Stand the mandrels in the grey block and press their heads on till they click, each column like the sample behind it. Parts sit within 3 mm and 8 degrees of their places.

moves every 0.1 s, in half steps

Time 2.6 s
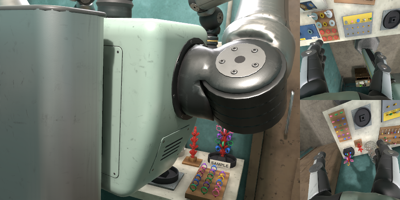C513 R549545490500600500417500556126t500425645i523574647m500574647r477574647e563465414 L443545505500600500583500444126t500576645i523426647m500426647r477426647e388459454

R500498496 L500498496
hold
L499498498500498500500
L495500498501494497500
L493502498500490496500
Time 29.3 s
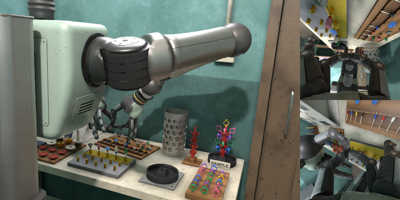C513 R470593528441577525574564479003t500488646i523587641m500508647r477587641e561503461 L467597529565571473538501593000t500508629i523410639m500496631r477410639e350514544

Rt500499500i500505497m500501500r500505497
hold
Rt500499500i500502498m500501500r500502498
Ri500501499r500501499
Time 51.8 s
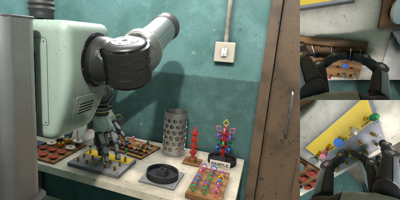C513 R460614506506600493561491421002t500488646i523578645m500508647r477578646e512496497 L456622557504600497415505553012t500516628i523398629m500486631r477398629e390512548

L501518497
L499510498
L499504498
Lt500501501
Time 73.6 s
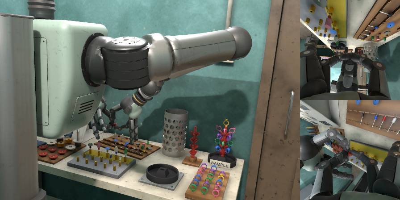C513 R470593528440576525574564480008t500484645i523601631m500510647r477602629e562506461 L467597529566571474537500593000t500508629i523414641m500497631r477415641e351512544

Rt500505500m500500499 Lr500501500
Rt500506499m500500499 Li500499499r500498499
Rt500506499 Lm500503498r500496498
Rt500507500 Lt500496497i500497498r500496498
Li500497498r500496498
Rt500507499 Li500497498
Rt500505498m500496499
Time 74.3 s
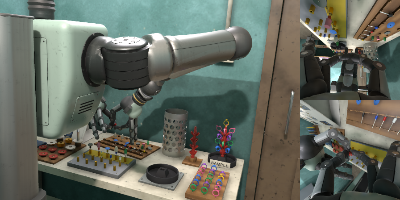C513 R469593528440576525574565480007t500488647i523600632m500512647r477603629e562506461 L467597529566571474537500593000t500508629i523411639m500497631r477410639e351512544

Rt500507496i500501499m500491496r500498502 Lm500504498
Rt500510495i500497502m500486494r500494505 Li500501501r500502501
Rt500511495i500494505m500486494 Li500502501
Ri500493505r500494505 Li500501501m500503498r500501500
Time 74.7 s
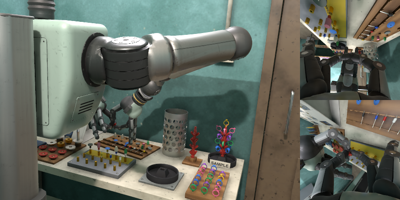C513 R469593528440576525574565480004t500488646i523594636m500510646r477598633e562506461 L467597529566571474537500593000t500509629i523411640m500497631r477412640e351512544

R501502497i500495503r500494505 Lt500497498m500502499
Ri500496502r500494505 Lt500499499i500499499m500501499
Ri500494504r500493505 Lt500501500m500500499r500499500
Ri500493504 Lm500500499
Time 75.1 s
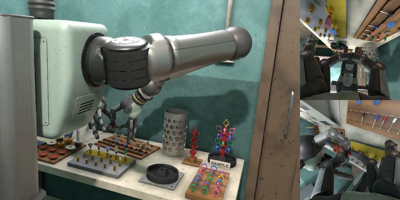C513 R469593528440576525574565480003t500488646i523588640m500508646r477591639e562506461 L467597529566571474537500593000t500510630i523411639m500496631r477411639e351512544

Ri500493504 Lt500501499m500499499
Ri500496502r500497502 Lt500501499
Ri500496502 Lt500503499m500496500
Lt500507499i500495497m500491500r500496497
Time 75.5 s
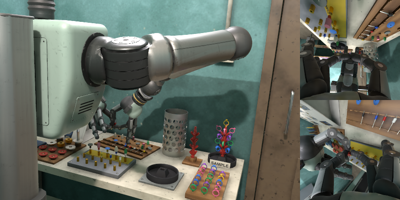C513 R470593528440576525574564480002t500488645i523582643m500508646r477588641e562506461 L467597529566571474537500593001t500512630i523411639m500493631r477411639e351512544

Lt500509498i500492495m500489499r500492494
Ri500497501 Lt500508499i500490493m500490499r500490492
Lt500504500i500492494r500491493
Rt500507497m500492496 Lt500499500i500494495m500499500r500494495
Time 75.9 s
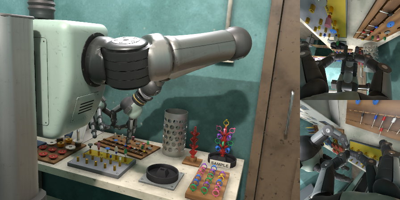C513 R470593528441576525574564480000t500492644i523578645m500505645r477587641e562506461 L467597529566571474537500593019t500520629i523400632m500483630r477400632e351511544

R501496497i500499500 L497498499t500496500m500503500r500496497
R503496497m500491496
L497498497
hold
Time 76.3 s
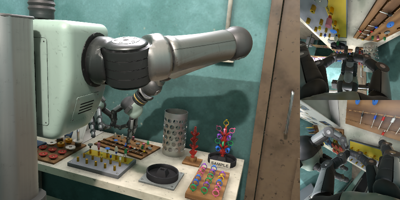C513 R470593528441576525574564480000t500492644i523578645m500505645r477587641e562506461 L466596529566571474537500593012t500516628i523398630m500486630r477397629e350511544

Rt500506498i500499501m500492497
Rt500501499i500501500m500499500r500501499
R511488494i500506498m500499500r500503498 L492496501
R527472486t500501499i500509496r500505497 L482494505501496502500
R553464476i500509495m500499499r500503497 L492496501501488504500
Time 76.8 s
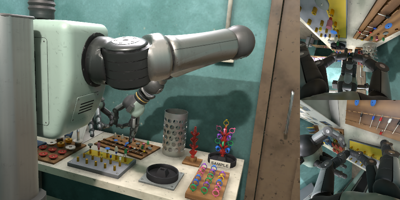C513 R473590527441576525574564480000t500491644i523583643m500506645r477590639e564504457 L464596530566571475535500594012t500516628i523398629m500486630r477398629e348511543

R575466465i500506496r500503497 L512502491501478508500
R590472461t500500499i500506496m500501500r500504497 L532510488501464515500
R594480460t500496500i500510493m500505501r500506496e526494415 L546518485501452521500
R579486466t500491501i500512491m500509502r500512491 L548526486500446523500
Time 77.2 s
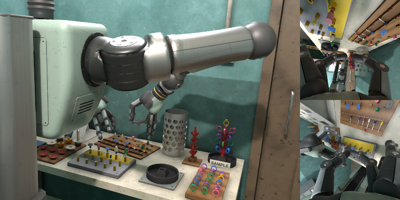C513 R492584519441576525574564480000t500491644i523591638m500508645r477591638e571503438 L470599529562578492510502599012t500516628i523398629m500486630r477398629e358510546

R557488474t500491501i500511491m500509501r500508494 L549530488498442522500e631484519
R529492487t500494501i500508494m500506501e506510476 L544534492495440521500
R509496495r500504496e502508495 L540534493493440522500
R499500498r500504496 L533538498491440521500
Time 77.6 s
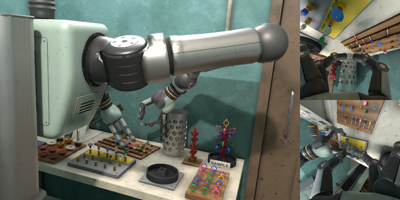C513 R500583515440576525574564480015t500483645i523603629m500516647r477599632e573504430 L480606527546588514466504594012t500516628i523398629m500486630r477398629e388508548

L528540500488440519500
L516538503485440516500
L502536506486446514500
L490532508487458511500
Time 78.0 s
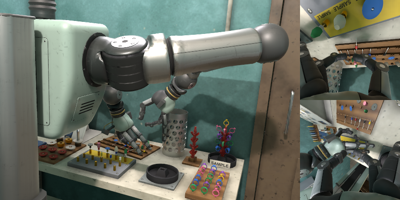C513 R500583515440576525574564480016t500483645i523603629m500516647r477603629e573504431 L484616528527594520428506570012t500516628i523398629m500486630r477398629e407513544

L480526510492470507500
L481524507494484502500
L492526501498494501500e504514499
L497520499
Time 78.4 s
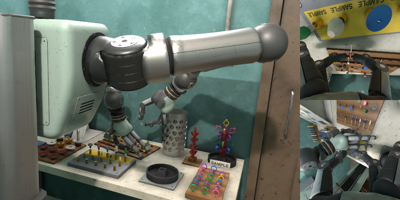C513 R500583516440576525574564480016t500483645i523603629m500516647r477603629e573504431 L481622530521596519419506558012t500516628i523398629m500486630r477398629e408518544

L499506498
hold
hold
hold
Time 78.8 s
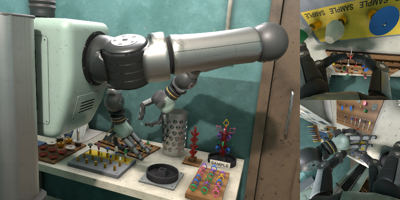C513 R500583516440576525574564480016t500483645i523603629m500516647r477603629e573503431 L481623530520596519419506558012t500516628i523398629m500486630r477398629e408518544

hold
L498506501
L499516503499502498500
L498518501
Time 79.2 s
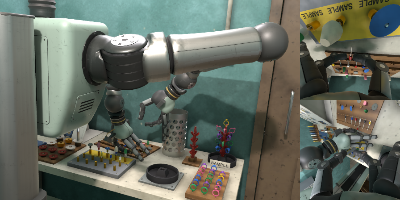C513 R500583516440576525574564480016t500483645i523603629m500516647r477603629e573503431 L481625530521596519419506559012t500516628i523398629m500486630r477398629e408519544

L496516501
L497510499
L497506499
Lt500501502
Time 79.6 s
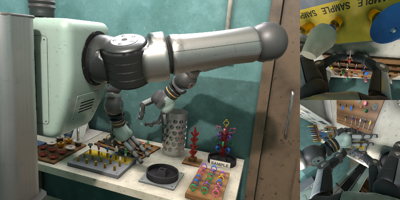C513 R500583515440576525574564480016t500483645i523603629m500516647r477603629e573503431 L481627531521596519419506559011t500515627i523398629m500486630r477398629e408521544

L499506496
Lt500502503m500501501
Lt500499502m500504500
Lt500498502m500505500
Lm500505500
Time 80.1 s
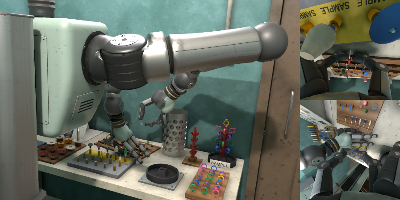C513 R500583516440576525574564480016t500483645i523603629m500516647r477603629e573503431 L481627531521596520419506559006t500513627i523398629m500490630r477398629e408521544

Lt500498502m500505500
Lt500498502m500505500
Lt500498502m500505500
Lt500497502m500503500
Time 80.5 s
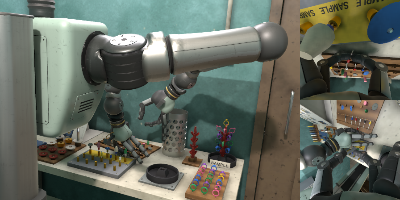C513 R500583516440576525574564480016t500483645i523603629m500516647r477603629e573503431 L481627531521596520419506559000t500512627i523398629m500495631r477398629e408521544

hold
Lt500497502
Lt500497501
Lt500497502
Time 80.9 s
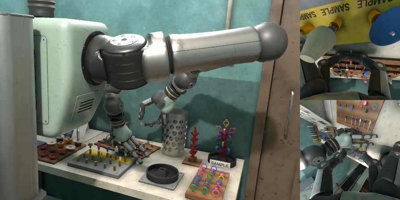C513 R500583516440576525574564480016t500483645i523603629m500516647r477603629e573503431 L481627531521596519419506559000t500510628i523398629m500495631r477398629e408521544

Lt500498501
L497498499500500500500t500499500i500501501m500504498
Lt500498499i500504503m500506497r500503502
Li500505504r500504504
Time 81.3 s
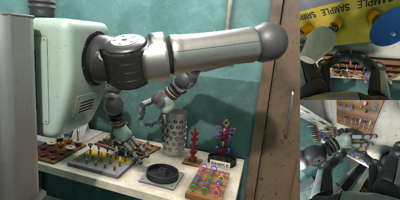C513 R500583516440576525574564480016t500483645i523603629m500516647r477603629e573503431 L481627530521596519419506559000t500510629i523400631m500496631r477399631e408521544

Li500505504r500506505
L497498499i500506505r500506505
Li500506505
Li500505504
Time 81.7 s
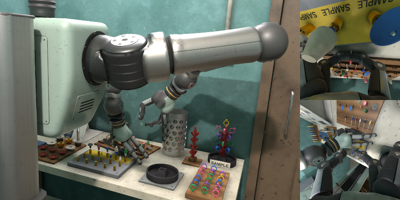C513 R500583516440576525574564480016t500483645i523603629m500516647r477603629e573503431 L481627530521596519419506559000t500510629i523404635m500496631r477405636e408521544

Li500502502
Li500501500m500504497
Lt500500499m500502499
Lt500501500i500500501m500499500
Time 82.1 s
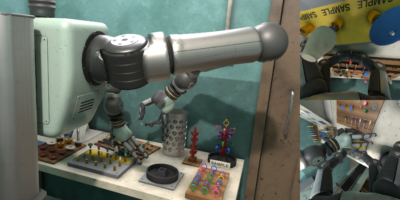C513 R500583516440576525574564480016t500483645i523603629m500516647r477603629e573503431 L481627530521596519419506559000t500510629i523404635m500496631r477406636e408521544

Lt500502500i500501501m500498500
Lt500502500i500500501m500497500
Lt500502500i500501501
Lt500503500i500501501m500497500
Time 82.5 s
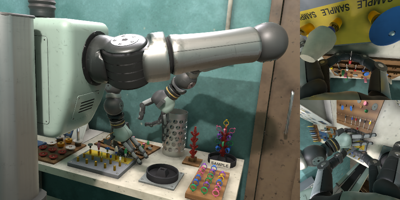C513 R500583516440576525574564480016t500483645i523603629m500516647r477603629e573503431 L481627530521596519419506559001t500512629i523403634m500494631r477406636e408521544

Lt500505500i500499499m500494500r500499499
Lt500505500m500492500r500495496
Lt500503500m500494500r500494495
Lt500501500i500495495r500494495
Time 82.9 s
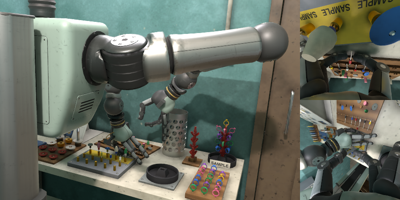C513 R500583516440576525574564480016t500483645i523603629m500516647r477603629e573503431 L481627530521596519419506559012t500516629i523403634m500487631r477401633e408521544

Li500494494r500496496
Li500494494r500497497
L497496499i500494494
L500488500i500494494
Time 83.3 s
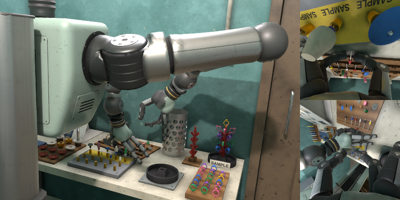C513 R500583516440576525574564480016t500483645i523603629m500516647r477603629e573503431 L481626530521596519419506559012t500516628i523400632m500486631r477398629e408521544

L500482500i500493493
L499480498i500495496
L499484498
Li500499499
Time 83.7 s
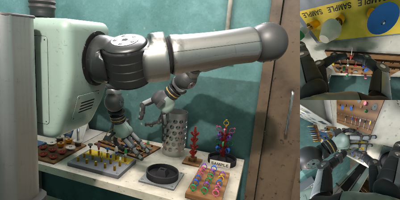C513 R500583516440576525574564480016t500483645i523603629m500516647r477603629e573503431 L481623530521596519419506559012t500516629i523396628m500486631r477398629e408519544

L497496499
Li500501501
hold
L496504501
L494512502500498500500
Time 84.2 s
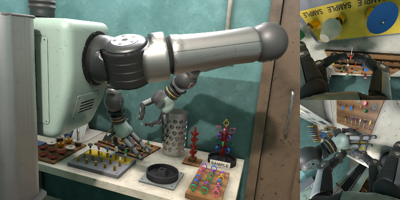C513 R500583516440576525574564480016t500483645i523603629m500516647r477603629e573503431 L481623531521596519419506559012t500516629i523397629m500486631r477398629e408519544

L496518501
L497518499
L497514499
L497510497
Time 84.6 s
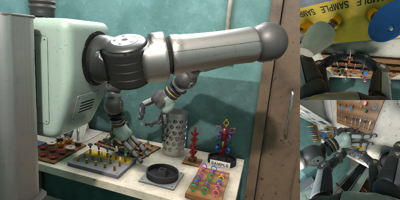C513 R500583516440576525574564480016t500483645i523603629m500516647r477603629e573503431 L481627531521596520419506558012t500516627i523397629m500486631r477398629e408521544

Lt500501502
Lt500498502m500504500
Lt500497502m500505500
L499506496497500499500m500505500
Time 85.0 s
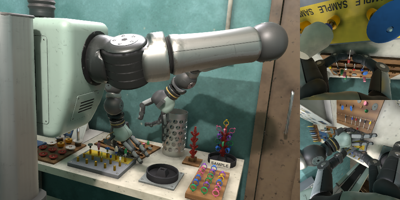C513 R500583516440576525574564480016t500483645i523603629m500516647r477603629e573503431 L481627531520596520419505558008t500514627i523397629m500488631r477398629e408521544

Lm500505500
Lt500498502m500505500
Lt500498502m500505500
Lt500497502
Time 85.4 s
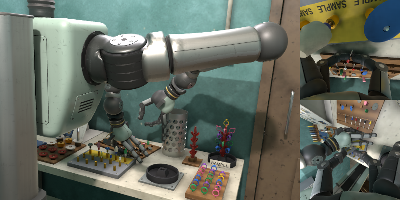C513 R500583516440576525574564480016t500483645i523603629m500516647r477603629e573503431 L480627532521596520419506558001t500513627i523397629m500494631r477398629e407521544

hold
Lt500497502
Lt500497502
Lt500501501m500503498
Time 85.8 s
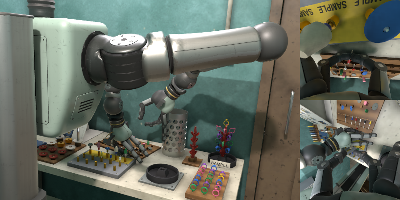C513 R500583516440576525574564480016t500483645i523603629m500516647r477603629e573503431 L480627531521596520419506558000t500511627i523397629m500495631r477398629e407521544

Lt500499500i500502502m500506497r500502502
Li500504504r500504503
L499506496i500505504r500505504
L496504495t500498500i500505504m500505497r500505504
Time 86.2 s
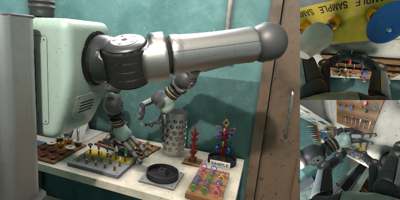C513 R500583515440576525574564480016t500483645i523603629m500516647r477603629e573503431 L481627531521596519419506558000t500511627i523401632m500497630r477401632e407521544

L494502496t500497500i500505504m500506496r500504504
L492502497i500506505m500507496r500505504
Lt500496498i500506505m500508495r500507505
Lt500495498m500509495r500507505
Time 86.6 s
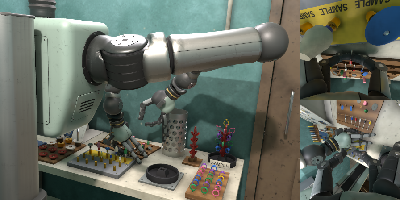C513 R500583515440576525574564480016t500483645i523603629m500516647r477603629e573503431 L480627531521596519419507558000t500512628i523403634m500497630r477407637e407521545

Lt500494497m500510494r500507504
Li500507505r500507504
Lr500507504
Li500507505r500507504
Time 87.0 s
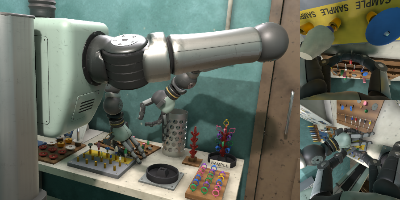C513 R500583516440576525574564480016t500483645i523603629m500516647r477603629e573503431 L480627531521596518419507557000t500511628i523404635m500497631r477415642e406521545

Lr500506503
L494494502503502501500
L499482503503504503500
L511468511505510502500i500507505r500504502
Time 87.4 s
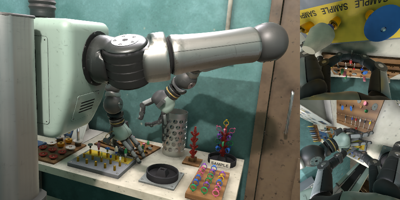C513 R500583516440576525574564480016t500483645i523603629m500516647r477603629e573503431 L480625531521596519419506558000t500511628i523407637m500497631r477420644e407520545

L527458520507518497500e507466497
R497498499 L533450526510532492500
L531444527513546489500
L519444523516554485500
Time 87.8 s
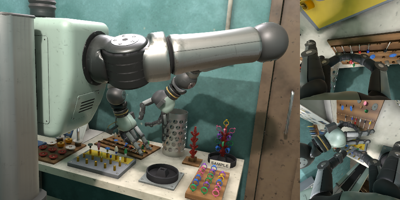C513 R500583516440576525574564480016t500483645i523603629m500516647r477603629e573503431 L487615536530593520435504576000t500511628i523412641m500497631r477422645e405512545

L504452516514558482500
L488458509511560479500e409478515
L475464503510562477500e402490512
R481494505 L466466496508562476500
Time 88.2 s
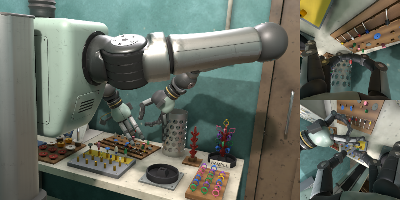C513 R500583516440576525574564480016t500483645i523603629m500516647r477603629e573503431 L487605539550586511476502597000t500511628i523412641m500497631r477422645e386507548

R459486516 L455470489506562476500
R433486526 L442472482503560475500
R414490533 L427474472500560477500
R416504532499500498500 L428478468497550480500e414504481
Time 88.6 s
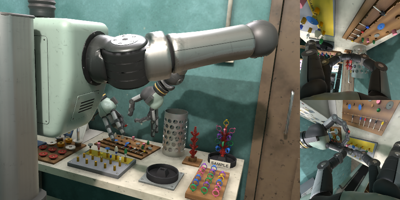C513 R487581521441577525574564480016t500483645i523603629m500516647r477603629e570501442 L475599534564575486521499598000t500511628i523412641m500497631r477422645e361509547

R433522526 L437484468497534486500
R455528517e479504553 L459492477497518493500
R471526509 L485496489
R484516504
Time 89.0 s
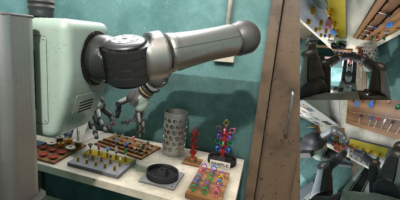C513 R475586526441577524575563480016t500483645i523603629m500516647r477603629e565502455 L466596530566570474537499593000t500511628i523412641m500497631r477422645e351509544

L501500497
R499500498
hold
hold
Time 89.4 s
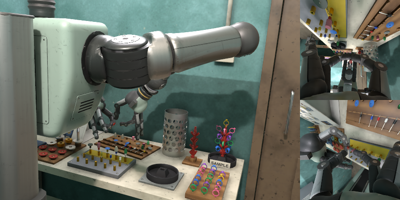C513 R474587526441577524575563480016t500483645i523603629m500516647r477603629e565503456 L466597529566570474537499593000t500511628i523412641m500497631r477422645e351509544

R494502500
R487508505501502502500
R482514509
R479518508
